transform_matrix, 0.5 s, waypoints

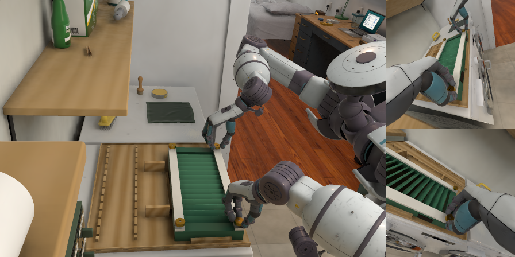R 570 -167 78, 4 0 -100, 99 -11 4, 17, tips 20 38 153, 34 76 155, 9 76 154. L 580 248 79, 3 -3 -100, -49 87 -4, 16, tips 25 -40 153, 34 -75 154, 9 -77 154. Base. Camera 873 1059 825, -14 -87 -48, -99 12 7
right matrix: 0.113 0.993 0.036 0.570 0.994 -0.113 0.001 -0.167 0.005 0.035 -0.999 0.078; gripper: 0.017; thumb: 0.020 0.038 0.153; index: 0.034 0.076 0.155; middle: 0.009 0.076 0.154
left matrix: -0.872 -0.488 0.028 0.580 -0.489 0.872 -0.032 0.248 -0.009 -0.042 -0.999 0.079; gripper: 0.016; thumb: 0.025 -0.040 0.153; index: 0.034 -0.075 0.154; middle: 0.009 -0.077 0.154
base: 0.000 0.000 0.000

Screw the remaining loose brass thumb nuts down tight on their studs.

right matrix: 0.346 0.937 0.040 0.570 0.938 -0.346 -0.017 -0.166 -0.003 0.043 -0.999 0.079; gripper: 0.003; thumb: 0.026 0.058 0.147; index: 0.032 0.065 0.151; middle: 0.009 0.069 0.151
left matrix: -0.962 -0.272 0.009 0.580 -0.272 0.962 -0.035 0.247 0.001 -0.036 -0.999 0.078; gripper: 0.002; thumb: 0.019 -0.061 0.145; index: 0.032 -0.066 0.151; middle: 0.009 -0.068 0.150
